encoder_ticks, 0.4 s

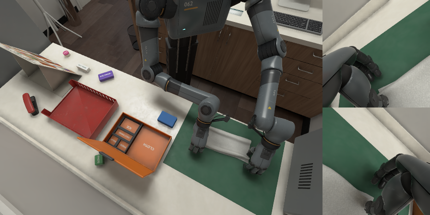R joints 24 14 -38 88 -10 -87 76, 604 -115 31, 1 1 -100, 84 -54 0, 36, tips 17 18 123, 26 70 125, 6 71 125, -15 71 121. L joints 51 23 -47 58 52 -47 1, 729 79 32, 0 -1 -100, -83 56 -1, 39, tips 17 -15 123, 26 -70 125, 6 -71 124, -15 -71 121. Torso joints 797. Base. Camera 747 -298 800, -45 5 -89, 22 97 -5
2324,2204,1613,3047,1934,1057,2909,36,17,18,123,26,70,125,6,71,125,-15,71,121,2631,2306,1510,2706,2641,1512,2056,39,17,-15,123,26,-70,125,6,-71,124,-15,-71,121,797,0,0,2048

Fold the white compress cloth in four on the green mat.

2332,2203,1617,3070,1937,1037,2889,32,17,22,124,26,70,125,6,71,125,-15,71,121,2560,2385,1536,2889,2565,1460,2166,32,17,-23,123,26,-70,124,6,-71,124,-15,-70,121,797,0,0,2048
